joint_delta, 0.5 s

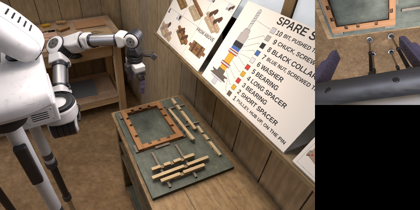R joints -83 114 64 117 57 101 134, 587 100 1129, 0 1 -100, 5 -100 -1, 110. Torso joints 630. Base. Camera 271 -795 1770, 33 70 -63, 90 -43 0

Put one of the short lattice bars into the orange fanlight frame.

R516504503498493493482460 B500500500
